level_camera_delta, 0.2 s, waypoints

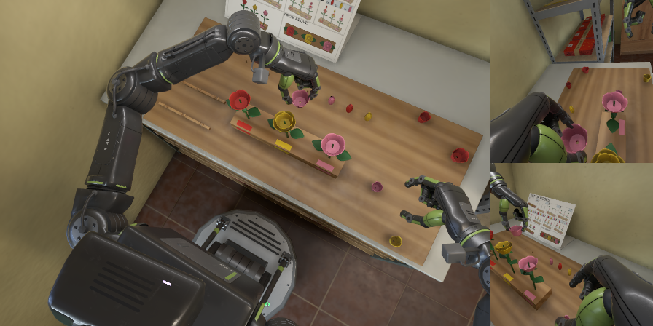R 245 741 77, -51 84 18, 22 -8 97, 31, tips 14 15 125, 15 78 125, 6 43 74, -10 41 66, -22 39 60. L 32 762 327, 4 94 -34, -99 -1 -13, 23, tips 15 -19 124, 15 -70 125, 7 -44 70, -10 -41 62, -21 -39 56. Base. Camera 1017, -13 97 22, 99 14 0

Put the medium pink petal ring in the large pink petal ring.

R500500500500500500499t500500500i500500500m500500500r500500500l500500500 L535494466500493500485t500494499i500505499m500500501r500500500l500500500 B500500500
